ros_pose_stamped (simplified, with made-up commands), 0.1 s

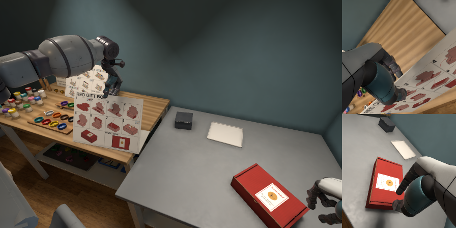R 561 -200 220, 0 -1 -100, 74 68 -1, 6, tips 21 40 153, 23 77 155, 9 55 93. L 544 764 329, -55 12 -83, -81 -32 49, 29, tips 22 -34 153, 30 -83 154, 6 -83 154. Base. Head 35 36. Camera 116 50 752, 66 46 -59, 57 -82 0
right_pose: {position: {x: 0.5608, y: -0.1998, z: 0.2196}, orientation: {x: 0.401, y: 0.916, z: -0.006, w: 0.000}}
right_gripper: {position: 0.0056}
right_thumb: {thumb_x: 0.0212, thumb_y: 0.0397, thumb_z: 0.1530}
right_index: {index_x: 0.0235, index_y: 0.0765, index_z: 0.1551}
right_middle: {middle_x: 0.0088, middle_y: 0.0548, middle_z: 0.0933}
left_pose: {position: {x: 0.5445, y: 0.7643, z: 0.3289}, orientation: {x: 0.768, y: -0.569, z: -0.269, w: 0.120}}
left_gripper: {position: 0.0288}
left_thumb: {thumb_x: 0.0217, thumb_y: -0.0336, thumb_z: 0.1530}
left_index: {index_x: 0.0297, index_y: -0.0825, index_z: 0.1544}
left_middle: {middle_x: 0.0058, middle_y: -0.0830, middle_z: 0.1542}
base: {forward: 0.0000, left: 0.0000, turn_left: 0.000}
head: {pan: 0.610, tilt: 0.628}

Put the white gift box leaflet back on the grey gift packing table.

right_pose: {position: {x: 0.5609, y: -0.1994, z: 0.2197}, orientation: {x: 0.401, y: 0.916, z: -0.007, w: 0.000}}
right_thumb: {thumb_x: 0.0212, thumb_y: 0.0401, thumb_z: 0.1536}
right_index: {index_x: 0.0233, index_y: 0.0766, index_z: 0.1545}
right_middle: {middle_x: 0.0088, middle_y: 0.0548, middle_z: 0.0934}
left_pose: {position: {x: 0.5339, y: 0.7673, z: 0.3119}, orientation: {x: 0.767, y: -0.570, z: -0.268, w: 0.122}}
left_gripper: {position: 0.0236}
left_thumb: {thumb_x: 0.0213, thumb_y: -0.0362, thumb_z: 0.1525}
left_index: {index_x: 0.0297, index_y: -0.0796, index_z: 0.1540}
left_middle: {middle_x: 0.0058, middle_y: -0.0794, middle_z: 0.1542}
base: {forward: -0.0001, left: -0.0001, turn_left: 0.000}
